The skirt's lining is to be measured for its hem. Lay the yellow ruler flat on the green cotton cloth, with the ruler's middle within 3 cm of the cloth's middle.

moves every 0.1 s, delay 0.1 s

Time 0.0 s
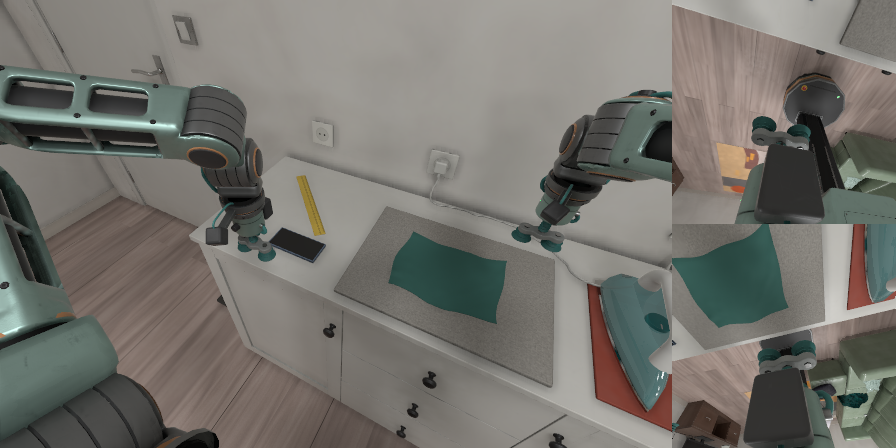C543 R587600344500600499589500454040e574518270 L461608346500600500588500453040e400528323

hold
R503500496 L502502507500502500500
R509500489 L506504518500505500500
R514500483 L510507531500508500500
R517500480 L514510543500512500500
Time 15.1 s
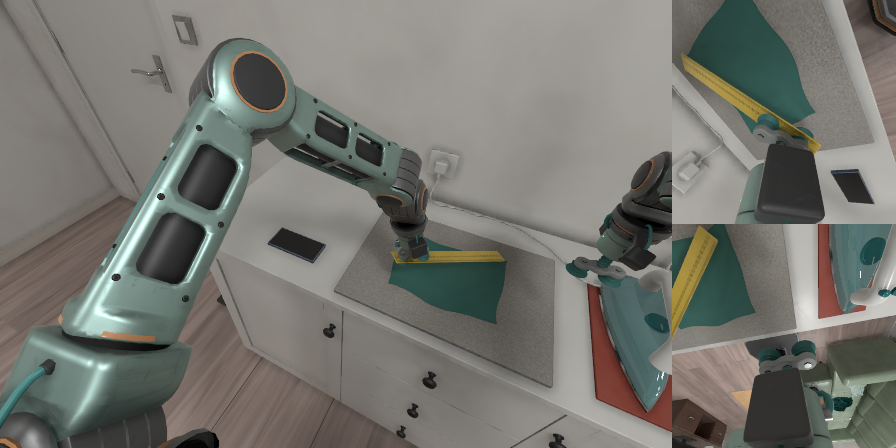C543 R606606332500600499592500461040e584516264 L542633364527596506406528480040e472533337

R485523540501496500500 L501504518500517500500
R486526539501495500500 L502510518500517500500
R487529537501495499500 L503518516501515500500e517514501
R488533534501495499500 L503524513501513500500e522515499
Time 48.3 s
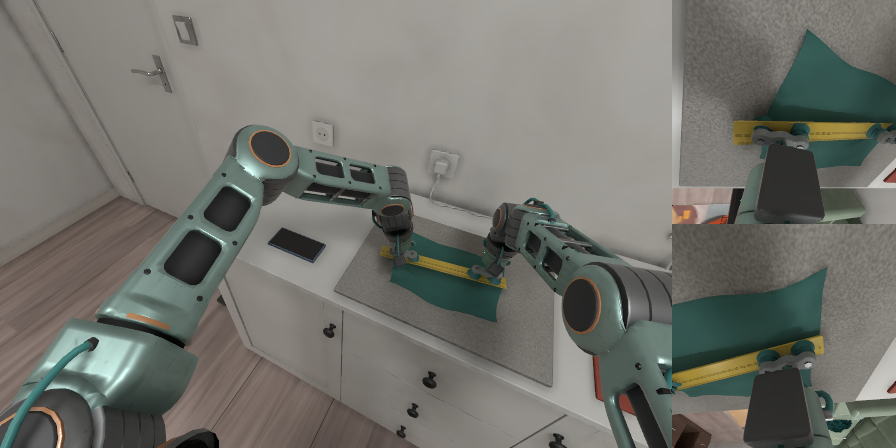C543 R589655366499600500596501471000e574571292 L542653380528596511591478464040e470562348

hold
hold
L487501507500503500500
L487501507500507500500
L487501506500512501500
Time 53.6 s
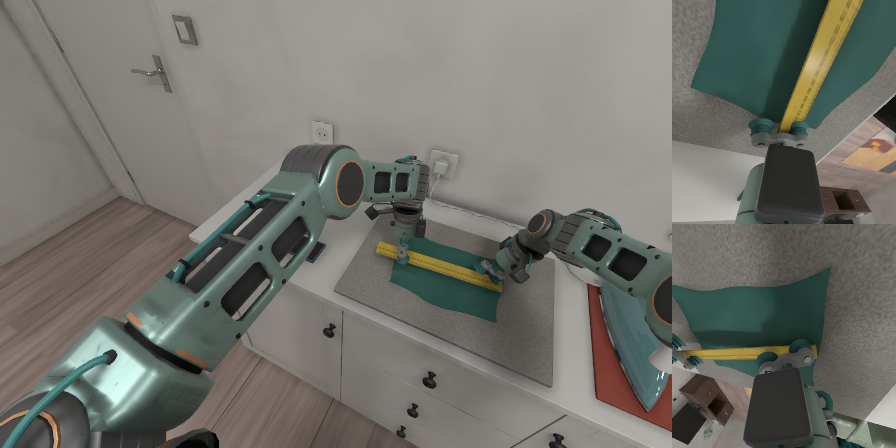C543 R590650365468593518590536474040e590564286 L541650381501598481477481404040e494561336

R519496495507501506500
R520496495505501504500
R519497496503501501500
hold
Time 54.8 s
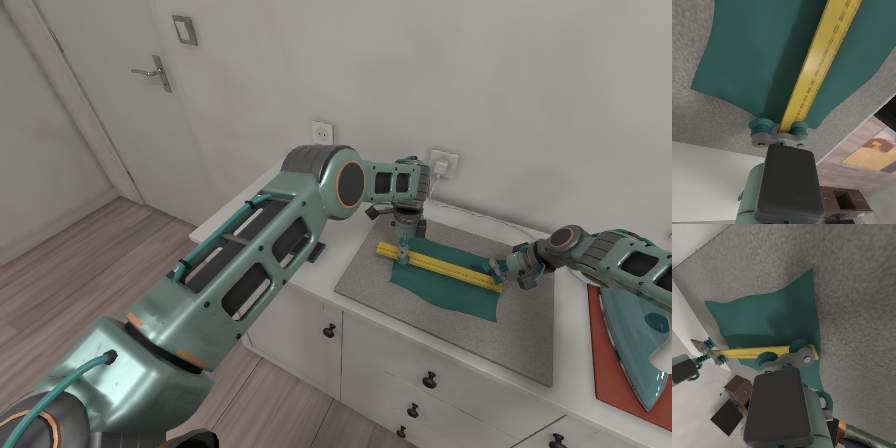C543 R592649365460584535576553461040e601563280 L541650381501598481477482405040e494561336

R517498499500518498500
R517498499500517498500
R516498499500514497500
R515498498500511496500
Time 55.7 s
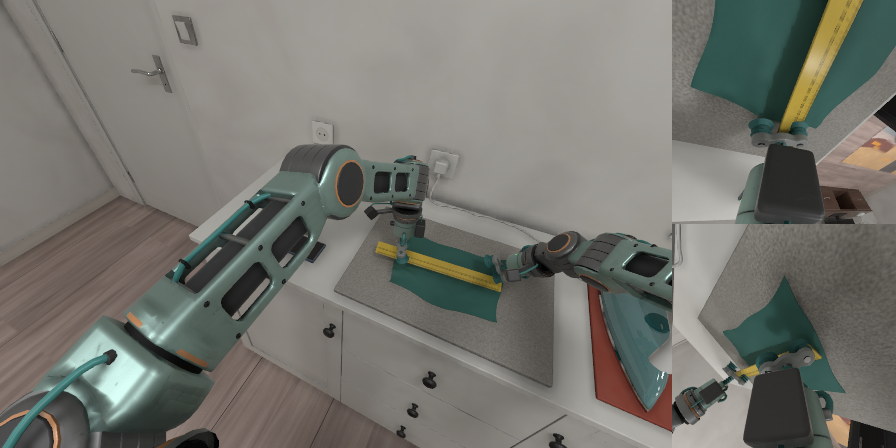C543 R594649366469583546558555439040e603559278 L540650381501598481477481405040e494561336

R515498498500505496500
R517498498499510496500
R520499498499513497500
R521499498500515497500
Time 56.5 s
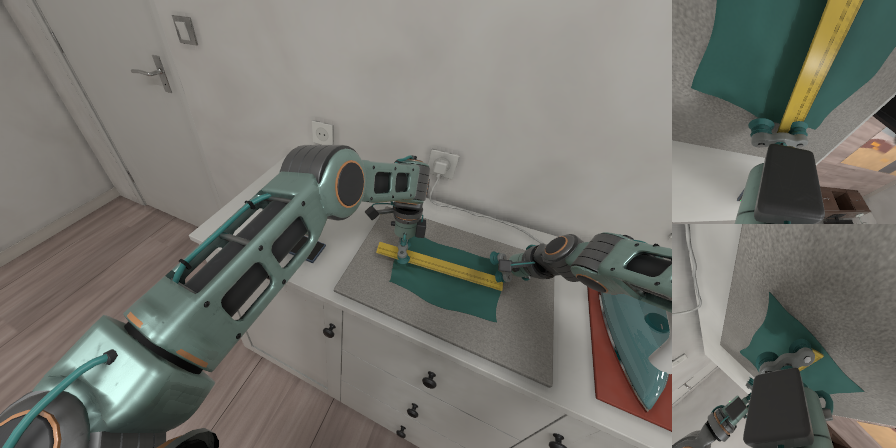C543 R597648367481583553533556424040e604557277 L541650381501598481477481404040e494561336

R521500496
hold
R518500496499501493500
hold
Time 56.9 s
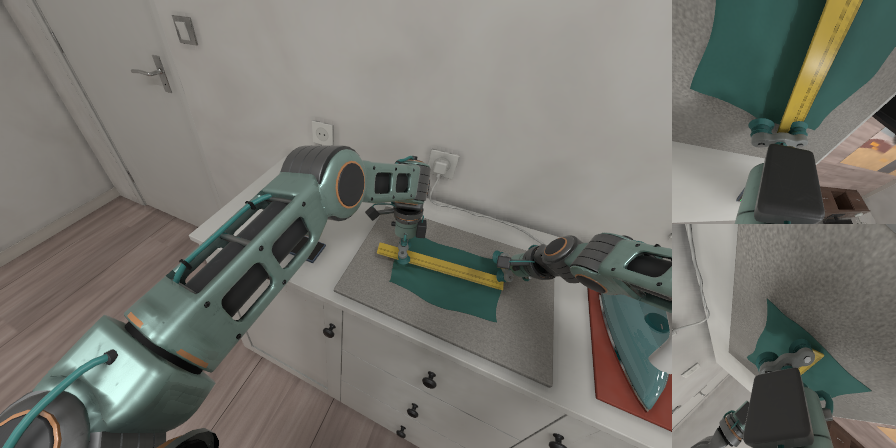C543 R598648368484582554526557422040e604557276 L541650381501598480478481404040e494561336

hold
hold
hold
hold
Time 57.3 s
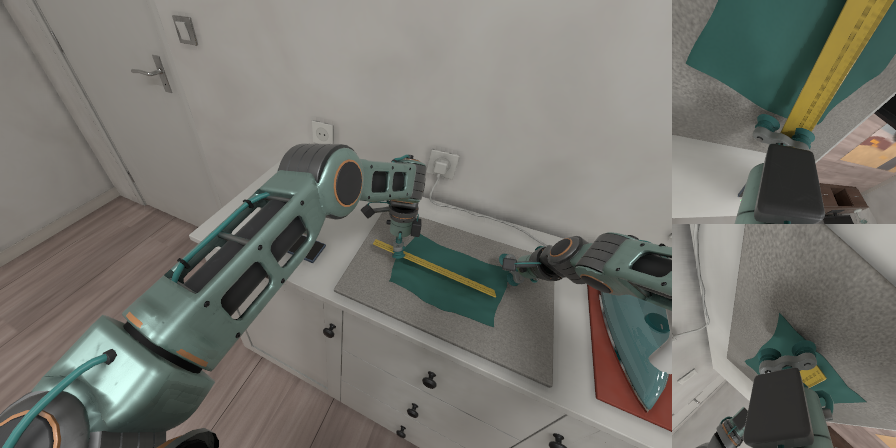C543 R603649367489584554528554421040e605556276 L538650382499598480478481404040e493561337

hold
hold
R501493499497495498500 L500497500502500498500
R502486498494489496500 L500494500505500495500
R501482496492487494500 L500493499506501492500
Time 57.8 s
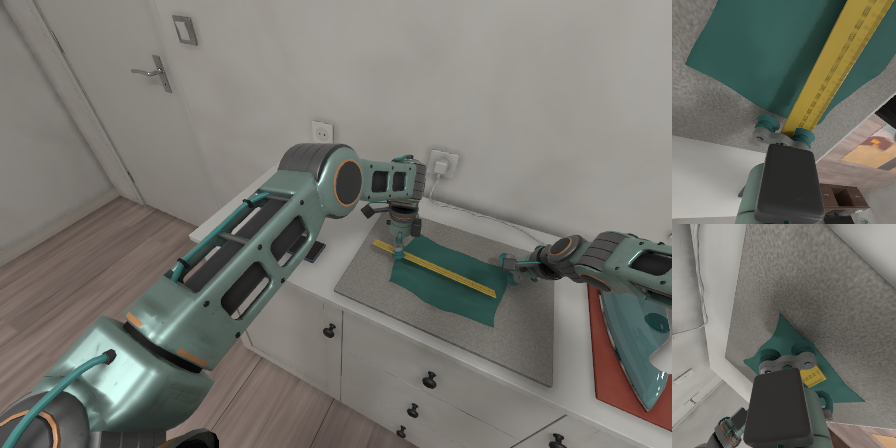C543 R603648366488585552532553421040e603555276 L538650382501598481477482404040e492560337

R499481495492486494500 L502495499506501491500e479487508
R498480496492485494500 L506499499506500492500e484492506
R496482496491485494500 L510502499505500493500e493496503
R493484495491485493500 L514503498e501503500
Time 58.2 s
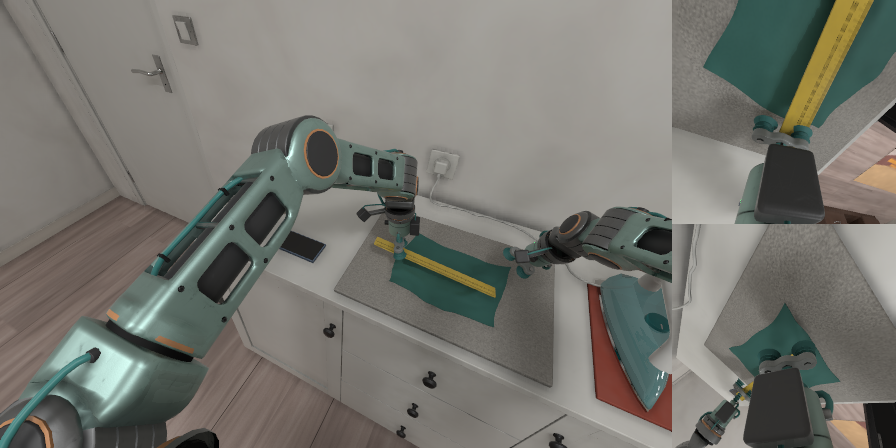C543 R603639365487591539553540425040e599549278 L540648382513599490475494403040e485553340

R489486494491485493500 L515505498
R486493493491485494500 L515508498
R484502494491485494500 L514510498
R484509496491485493500 L510512498
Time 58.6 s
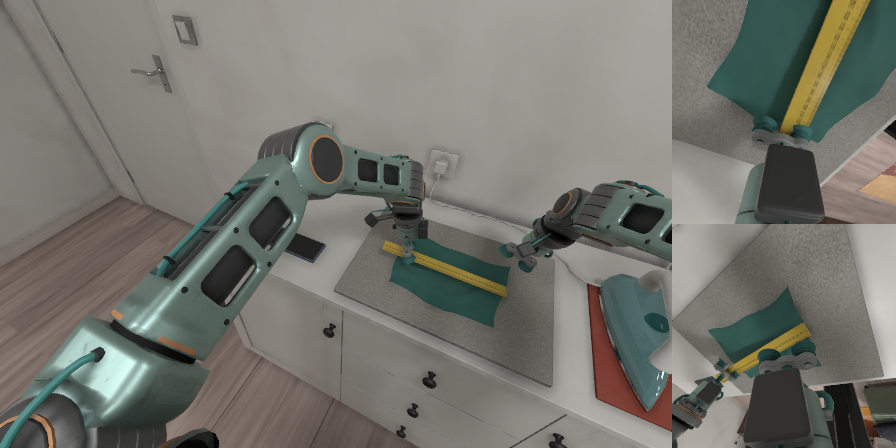C543 R599634362489597524572524435040e590545280 L546650381516598492475496403040e488557339

R487514497491485493500 L504513500
R491517498491485493500 L501512500
R494519499492486494500 L500509500
R497516499493488495500 L500506499
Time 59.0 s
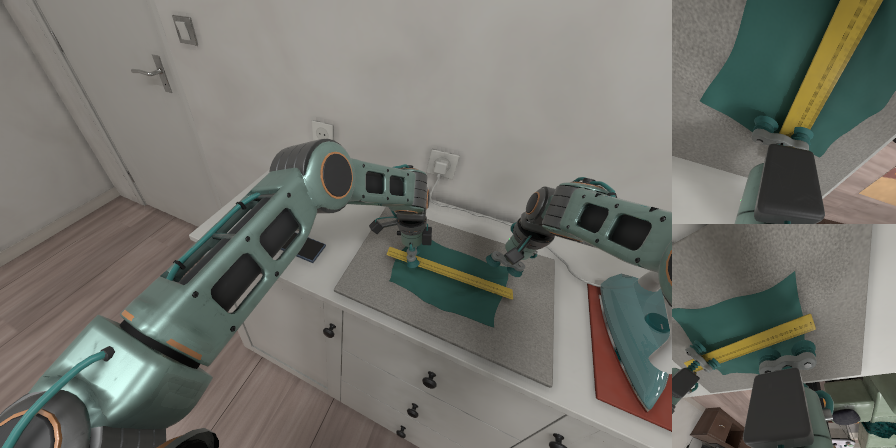C543 R593639361495600508587509451040e581549286 L548656381517598492475496403040e490562339

R499512499494491496500
R499507499497495497500
L500500500
R500500500
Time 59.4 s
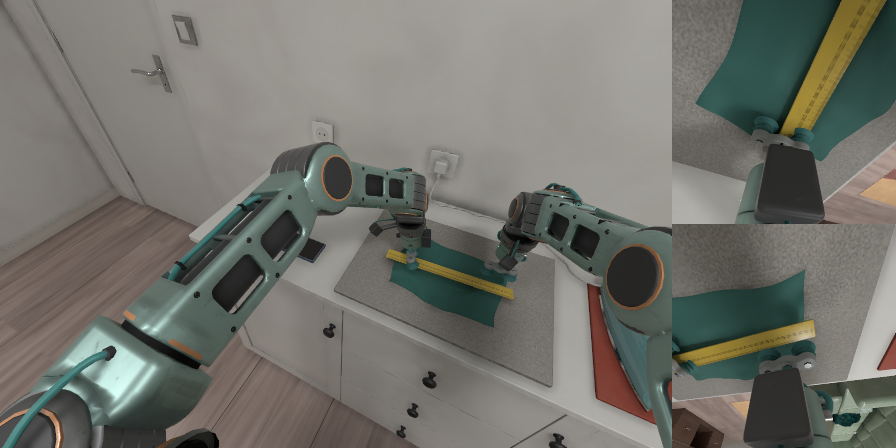C543 R592645360500600500593500464040e576556289 L548657381517598492475496403040e490563339

hold
R500502500500500500460 L500500500501500500500
R498511499500501500500 L500499500506501499500
R495520499500502500500 L500498501510501497500
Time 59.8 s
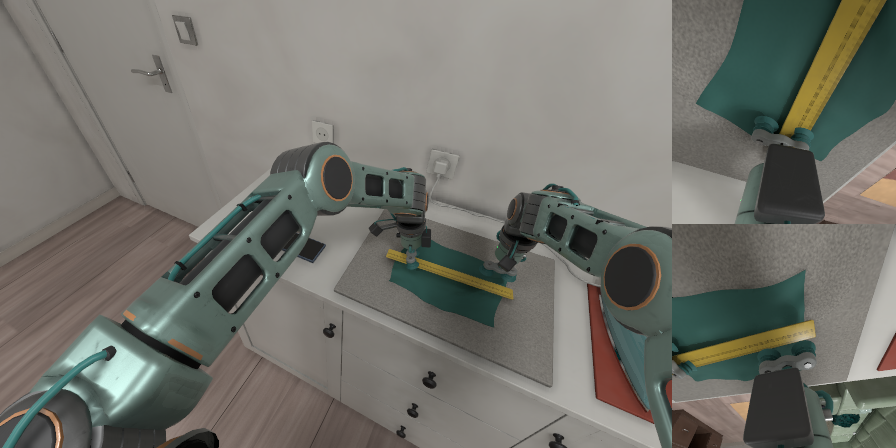C543 R592645360500600500593500464040e575556289 L548657381517598492475497403040e490562339

R495523500 L500498501507500498500
R497521500 L500499500503500500500
R499517500
R500512500
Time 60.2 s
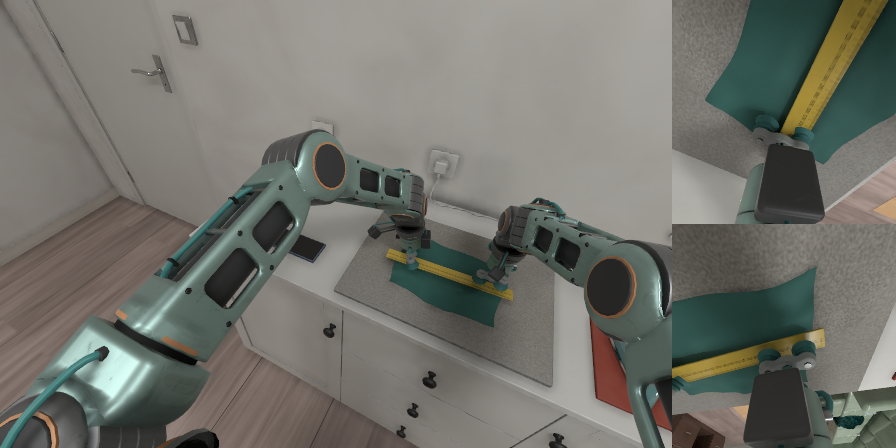C543 R590654360500600500593499462000e575562291 L548656381521598502475507403040e488558340

R500506500
R499503499
hold
hold
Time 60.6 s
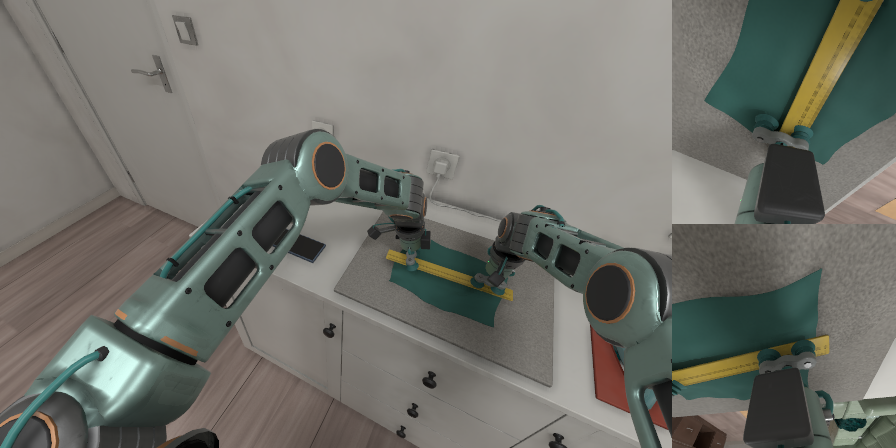C543 R590657360498600501593502462000e576565291 L548656381521598502474507404040e488558340

hold
hold
R500495500 L501493500
R500488499 L500488501
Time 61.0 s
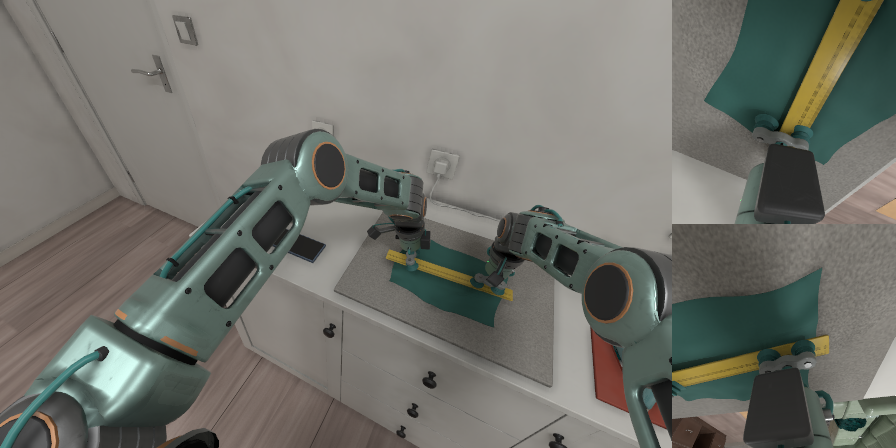C543 R590657360499600501593502462000e576565291 L548657381521598502474507404040e488558340

R501486499 L498487501
R502489498 L495489502
R505495497 L492494504500496501500
R508499497 L489498505500493501500
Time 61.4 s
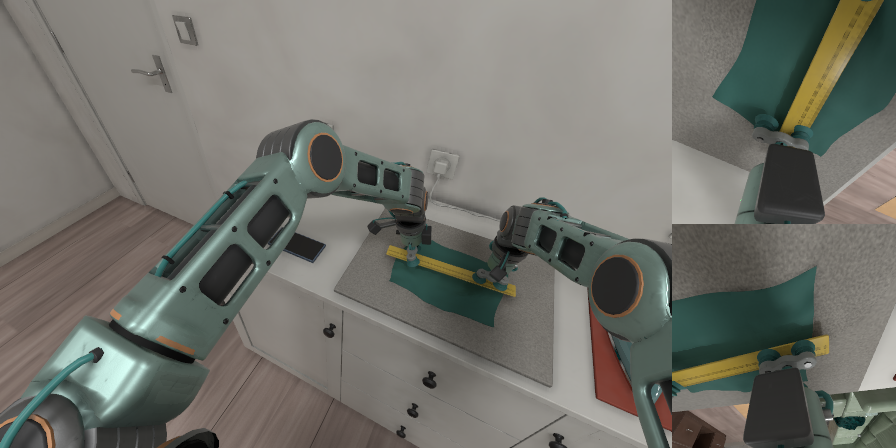C543 R590652360499600501593501462000e576561290 L548652381521598501474507404040e487555339

R510500497 L487500507501489502500
R511500496 L485500508501484502500
R512500495 L484500507501482502500
R513500495 L483500507501481502500
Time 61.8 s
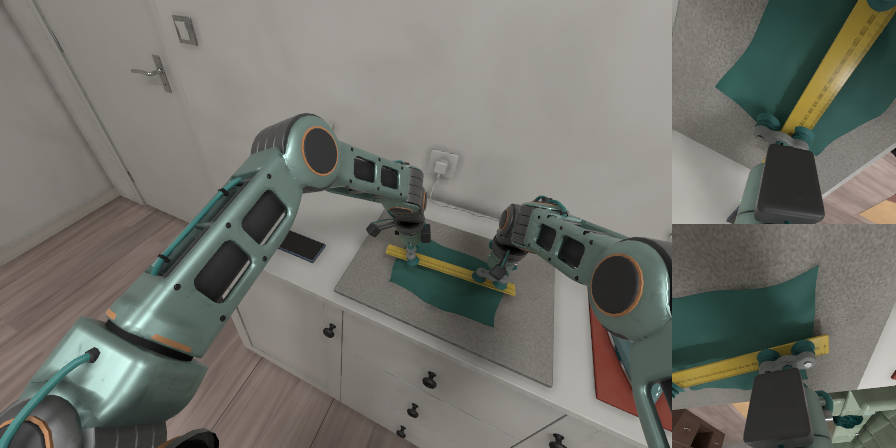C543 R590652360499600500593501463000e575560290 L547651381522598505487508401040e485553340

L483500508500482502500
R515500495 L483500509500484501500
hold
L485500509500495502500
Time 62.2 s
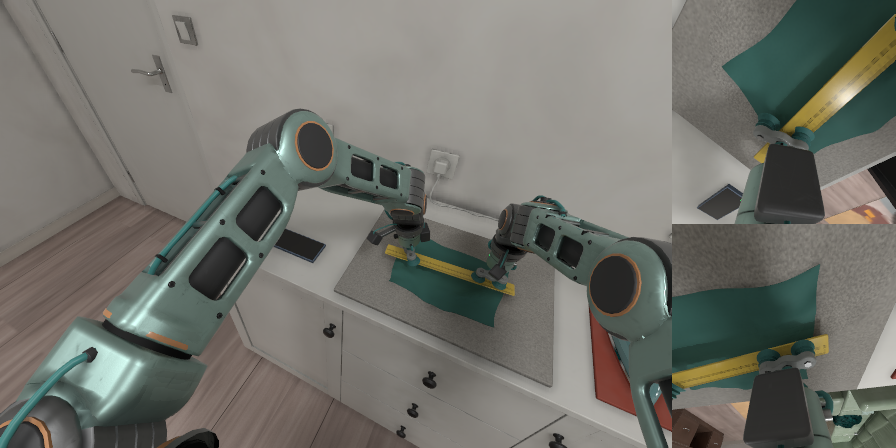C543 R589652360499600500593501464000e575560290 L546651381520597510510508401040e484552340

hold
hold
R516501495 L485501509500502502500
L484501510499506502500
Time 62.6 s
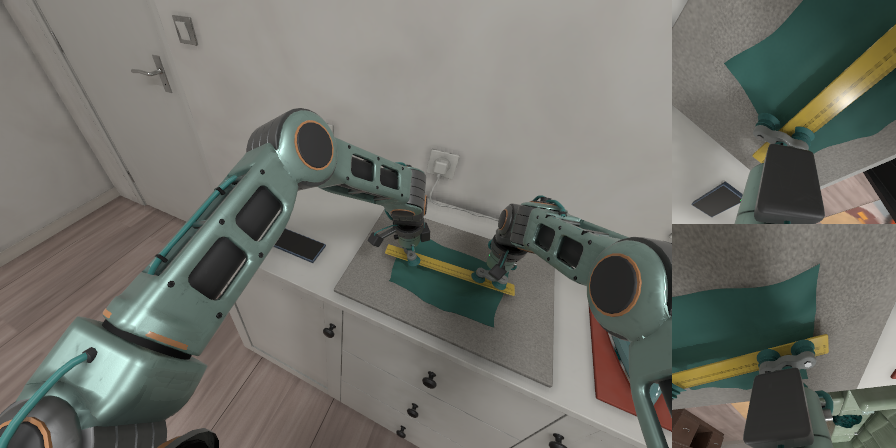C543 R589652360499600500593501463000e575561290 L546651381520597511512509401040e484552340

R517500494 L483501509499511502500
R518499494 L483501509499515502500
R518499495 L484501509499517503500
R518499495 L484502509499518503500
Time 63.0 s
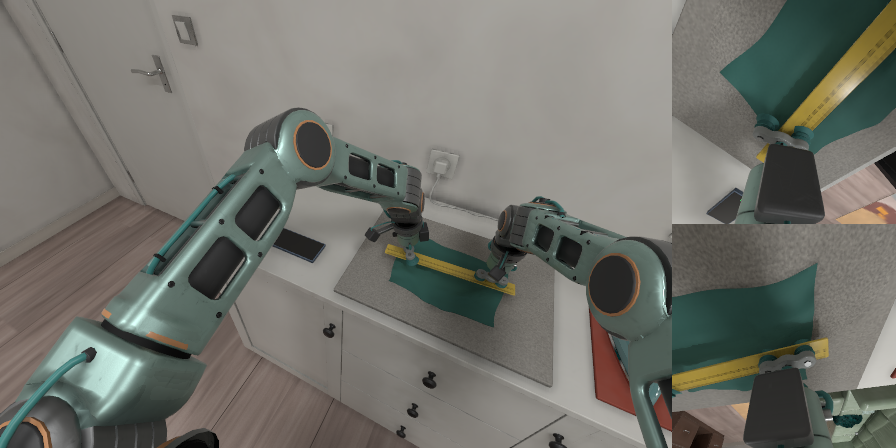C543 R589652360501600499593499463000e574560290 L546651381522597506497507400040e483552340

L484502508500519503500
L484502508500520503500e497504503
L485502508500520503500
L485502508500520503500
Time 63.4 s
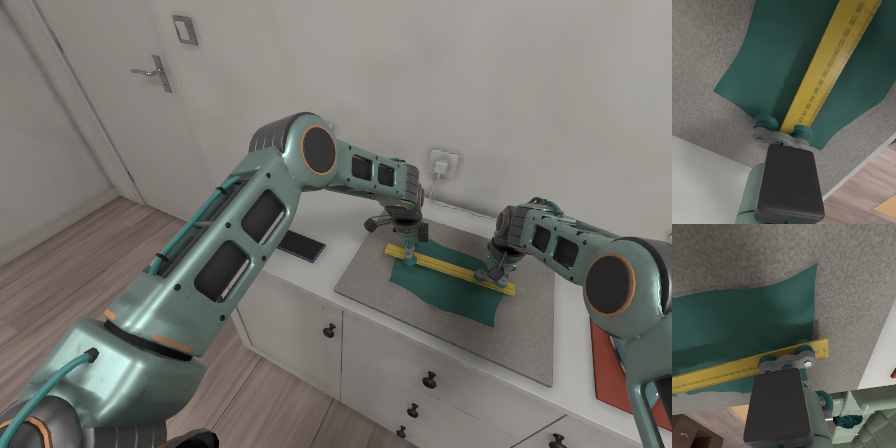C543 R590652360502600499593498463000e574560290 L546650381522598499471506405040e484553340

L485502507500518503500
L485502507501515503500
L485503507502510503500
L484502508502505502500
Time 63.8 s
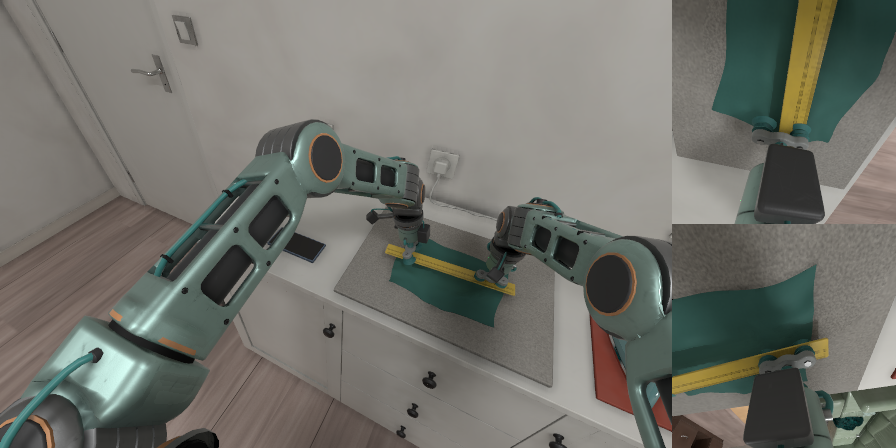C543 R590652360502600500593498463000e574560290 L547650381520598492449504414040e487555339

L484502508
hold
hold
R518497494 L483502509502499502500
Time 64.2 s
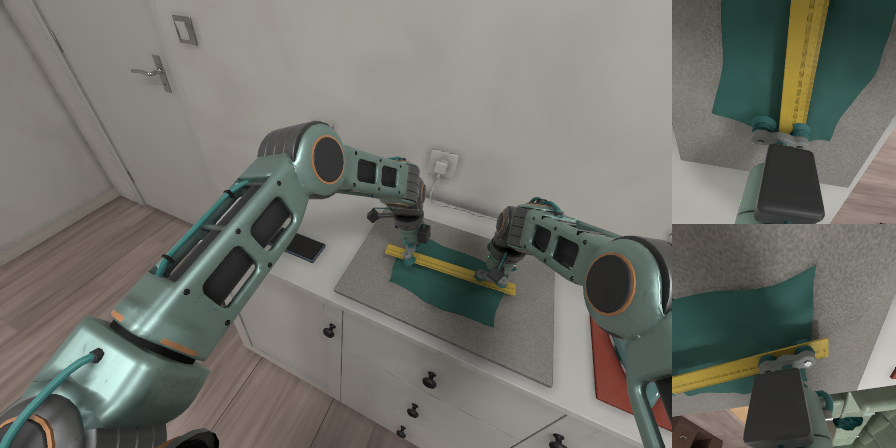C543 R590652360503600500593498463000e574560290 L547651381520598492447504415040e487555339

R519497494 L481502510502495502500
R519498493 L478502511502490502500
R520498493 L477502512502485501500
R500499500500500500500 L500500500500501500500
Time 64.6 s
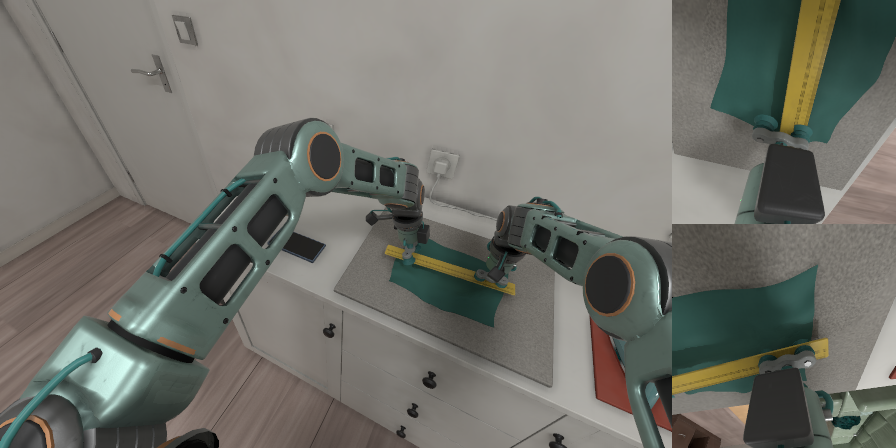C543 R590652360502600499593498464000e574560290 L546651380521597494456504410040e486554339

R500500500 L501499500500506501500
L501499498
R500499499
hold
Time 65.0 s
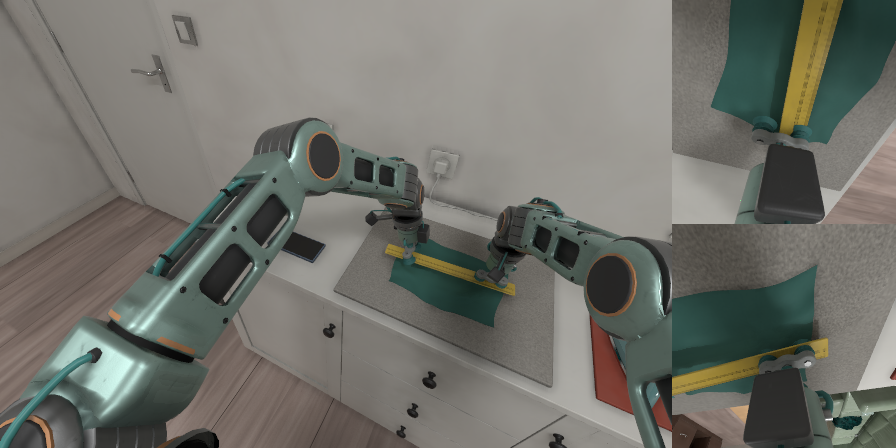C543 R590653360502600500593498463000e574560290 L546651380521597493455504411040e486554339

R500499499 L498499500
R504500498 L493499502
R508500497 L489500505
R511499496 L485500507501498501500
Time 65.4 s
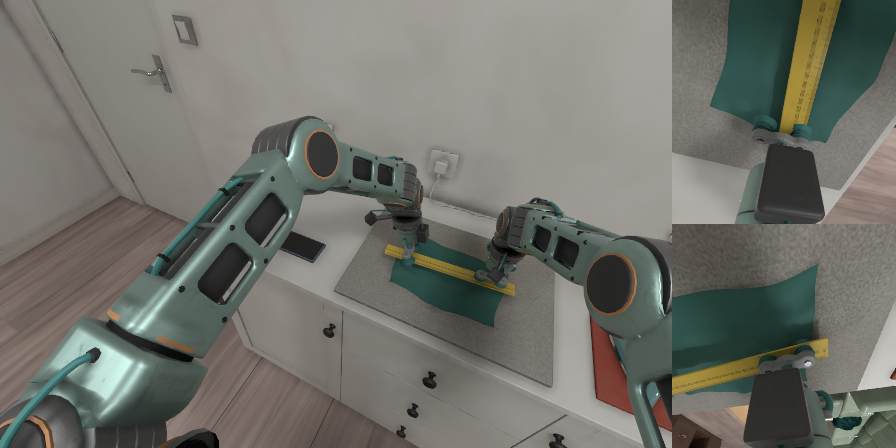C543 R589653360502600500593498464000e574560290 L546650380522597493454504411040e485554340

R514499494 L481500509501493501500
L481500510502488501500
R517500494 L481500511502484501500
L481499511502482501500
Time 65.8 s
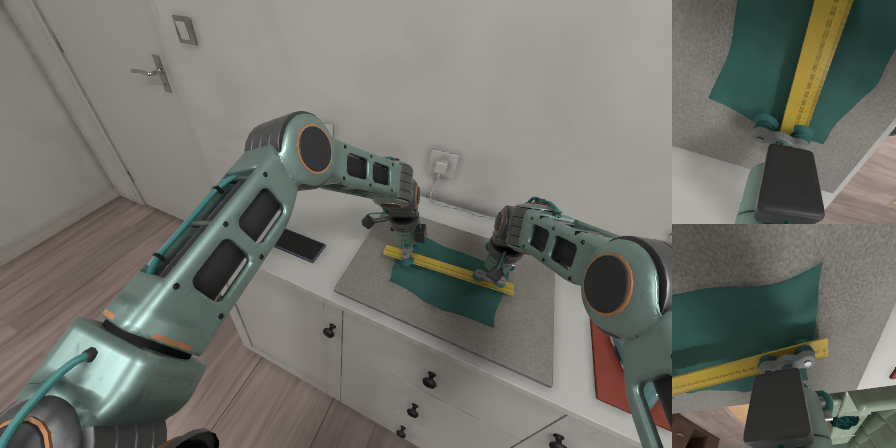C543 R589652360502600499594498465000e573560290 L545650380524597496465505407040e483553340

R519500493 L480499511502482502500
L479499511501482502500
L479500512501481501500
L479500512501481501500
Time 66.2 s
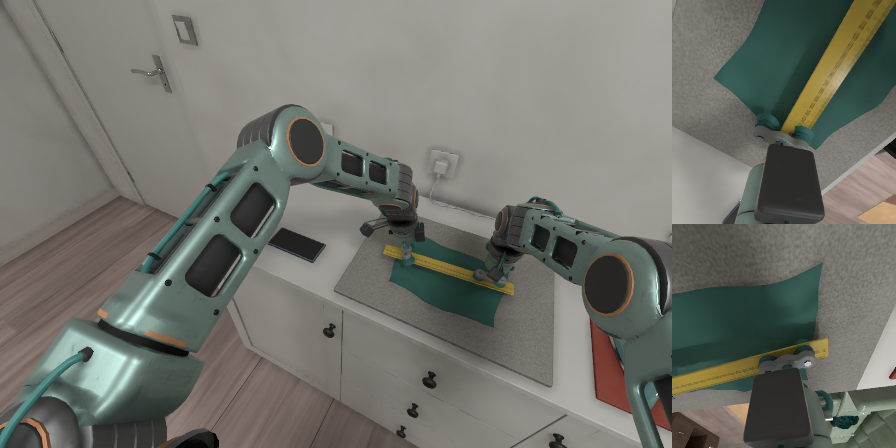C543 R589652360501600499594499465000e574560291 L544650380525597503488506401040e481551341

R519501493 L479500512501485502500
L481499511500498502500
L482499511500510502500
R520500493 L483500511499516503500
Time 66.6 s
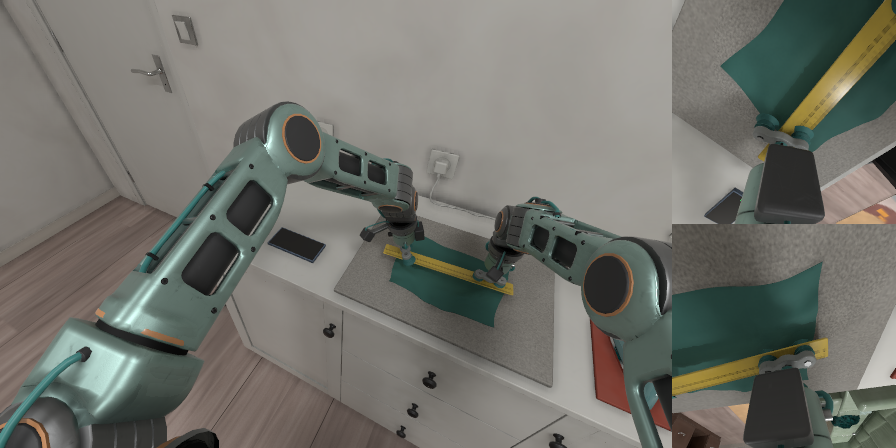C543 R589652360501600499593498464000e573560290 L544650381525597505497506400040e480551341

L483501510499518503500
L483501510500518503500
L483500509500518503500
R520499493 L483500509500519503500
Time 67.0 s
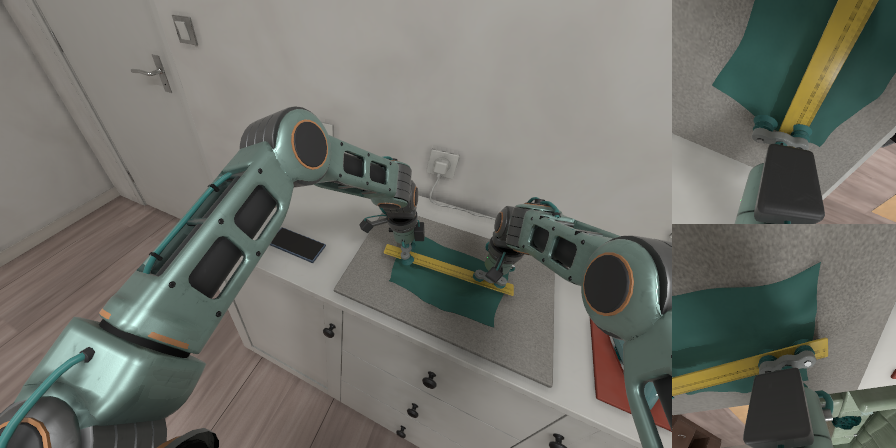C543 R589653360502600500593498464000e573560290 L544650381524597498472505404040e482552341

L484500509501520503500
L484501509501519503500
L484501509501519503500
L484501508501520502500
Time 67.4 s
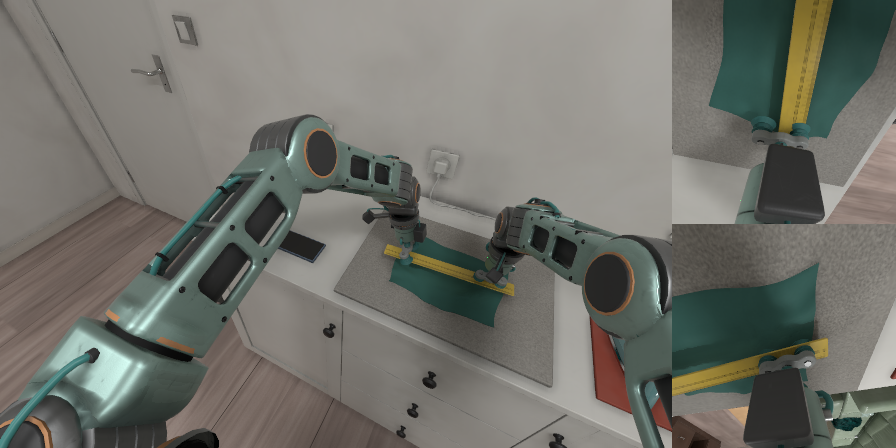C543 R589653360503600500593497464000e573560290 L545650380522597490448503415040e485553340

R519499493 L484500508501520502500
L484500508502520502500
L484501508502516502500
L483500509502503501500
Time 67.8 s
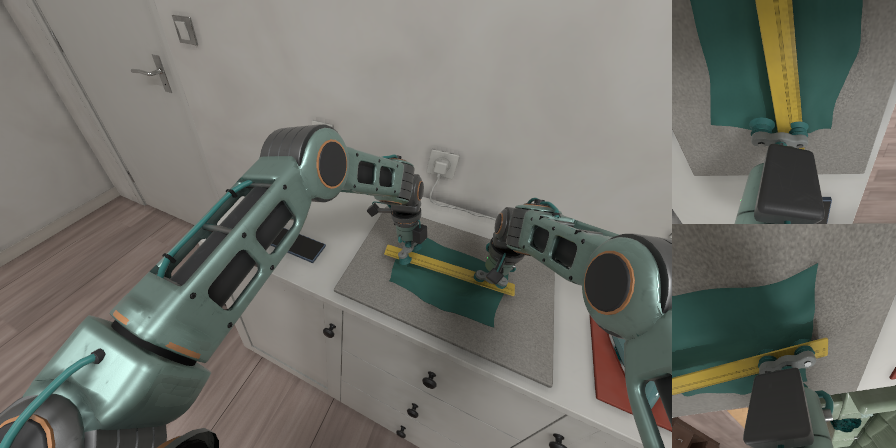C543 R589653359504600500593497464000e573559290 L545650380518597484428502431040e488555339

L482500511503491501500
R518499493 L481499512503485501500e483494507
L480499511503483500500
L479499511503482500500
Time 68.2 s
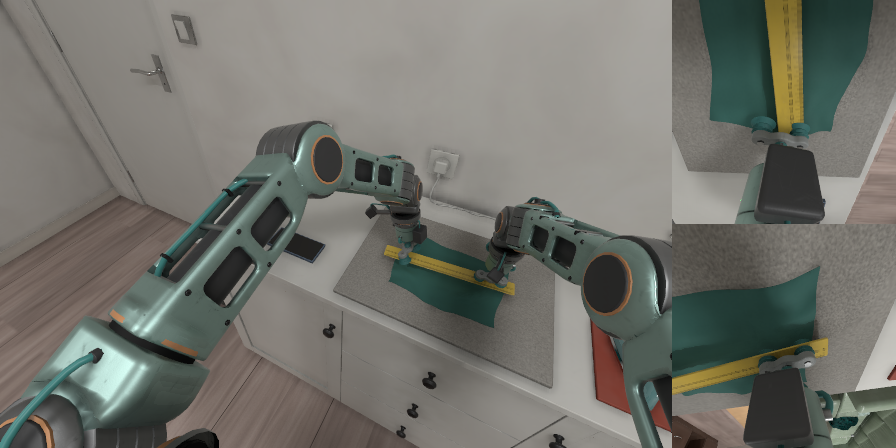C543 R589653359503600499594497465000e573560289 L544650379520597487437502422040e486555338

L479499511503481501500
R519499490 L478499510502481501500
L478499510502481501500
L477499510502480501500
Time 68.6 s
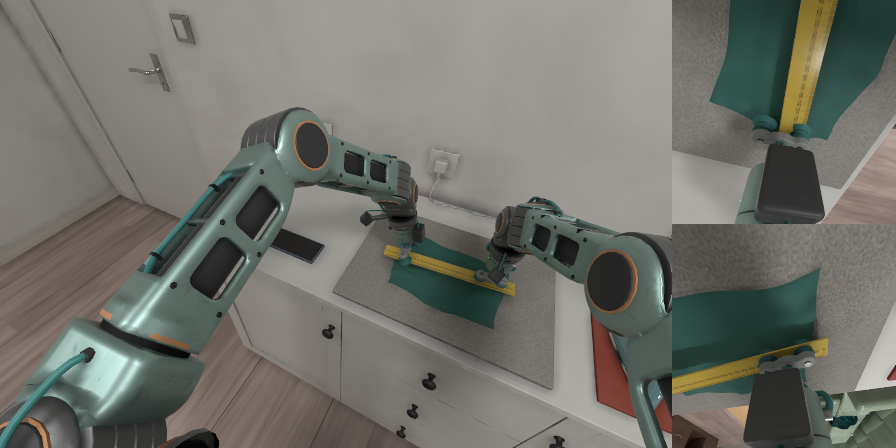C544 R588653358502600499594498465000e572559288 L543650378523597493458504409040e481552338

L477499510502480501500
L477500510502481502500
R519499490 L476500510502481502500
L476500510502480501500
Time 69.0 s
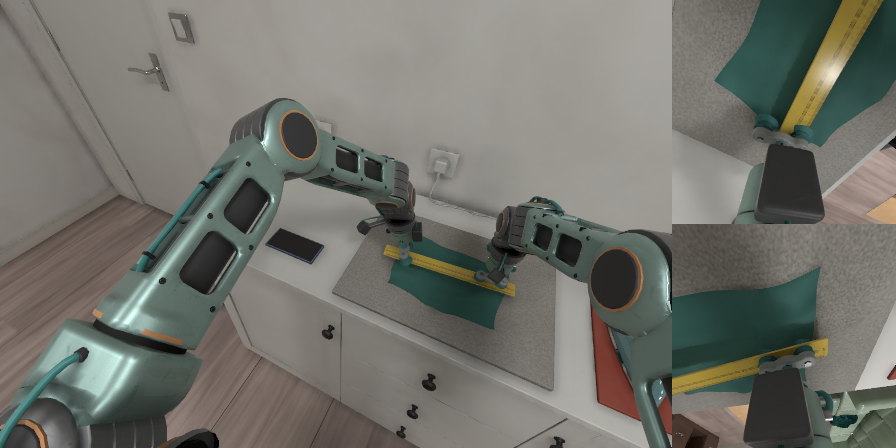C544 R588653357502600498594498465000e572558286 L542650378525597501482506402040e477550338

R499500497500500500500 L499500498500501500500
R499500497 L499500498500506500500
hold
L499500500500499501500
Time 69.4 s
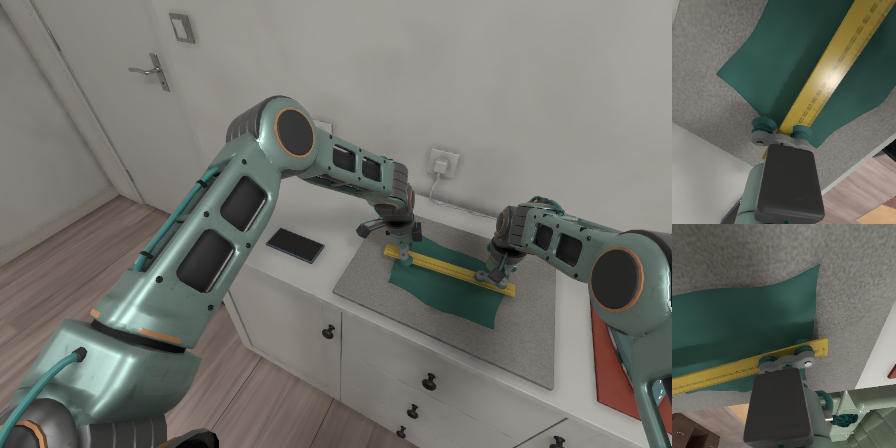C544 R588652357502600498594498465000e572558287 L542650378526596503487507401040e476549339

hold
hold
R503502500 L497501503
R507502499 L492501505
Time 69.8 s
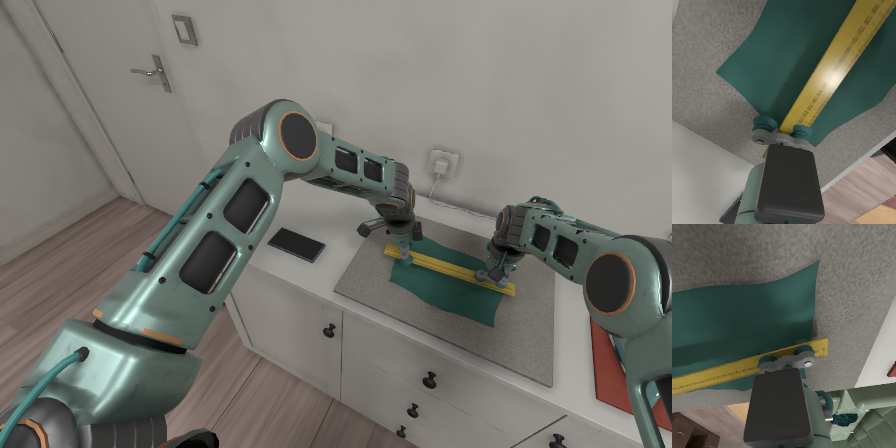C543 R589652359502600498594498465000e574560290 L543649380526597503487506401040e478550342

R510502498 L487502508
R513501496 L483501509
R515500494 L480499509501490501500
R517499492 L478499508502479500500
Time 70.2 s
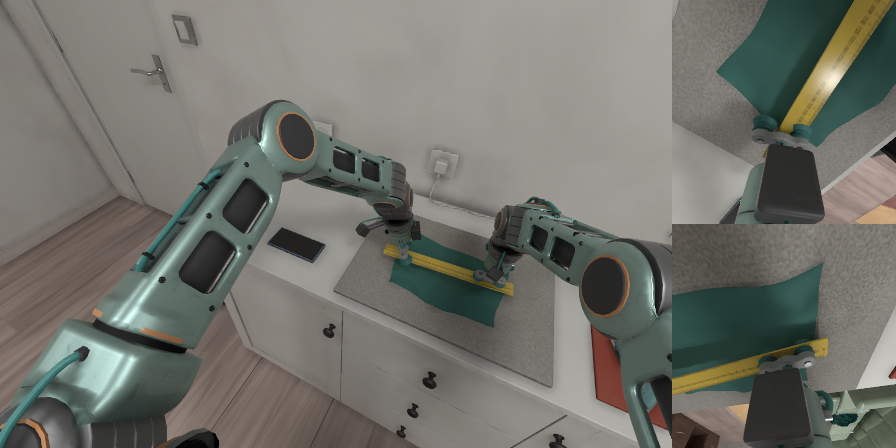C543 R589653359501600498594498465000e573561290 L542650380527596502489506401040e478551341

L479499508501493501500
L482498509500520504500
R519500492 L485499508499537505500
L486500507499543505500
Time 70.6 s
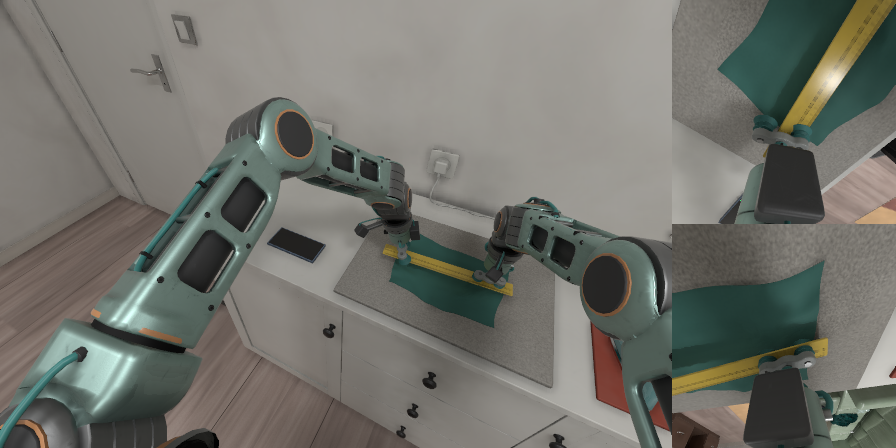C543 R588653359502600498594498465000e573560290 L542649380526596501481506402040e477550342

L486501507499545506500
L486501507499544506500
L484500508501520503500
L481499509503485500500
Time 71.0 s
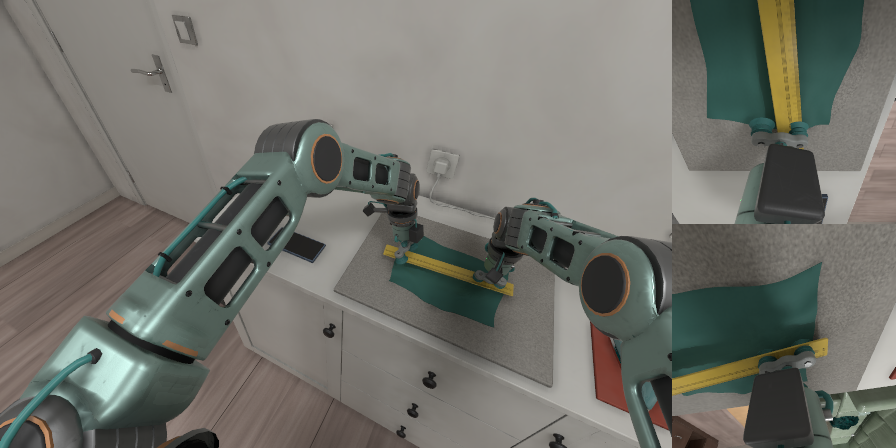C543 R589653359503600499594497465000e573560290 L543650380517597484429501429040e486554339

R517498492 L478498510503463498500e469488511
R517498491 L477497510503456497500e465490512
L476497509503455498500e470493510
R517498489 L475498508503456499500
